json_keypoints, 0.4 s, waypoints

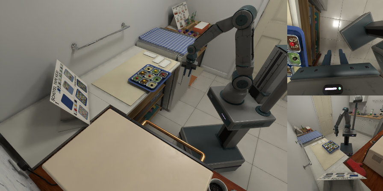R 317 -257 114, 0 0 -100, -87 50 0, 25. Base. Camera 818 745 872, -11 -72 -69, -99 13 3
{"arm": {"points": [316.8, -256.4, 234.3, 336.0, -267.9, 114.3, 297.1, -245.5, 114.3]}, "base": [0.0, 0.0, 0.000]}

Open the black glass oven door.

{"arm": {"points": [317.4, -256.8, 234.0, 336.5, -268.5, 114.0, 297.9, -245.8, 114.0]}, "base": [-36.4, -0.9, 0.051]}
